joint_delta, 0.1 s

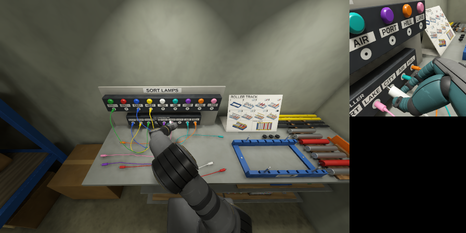R joints -66 38 -36 102 114 -39 7, 570 186 190, 78 20 -59, 25 -97 0, 4, tips 15 27 105, 13 50 106, 5 38 52. Torso joints 580. Base. Head 0 42. Camera 23 160 740, 75 0 -66, 0 -100 0

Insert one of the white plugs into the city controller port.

R561616508438550501541496t499508497i501491497m500500500
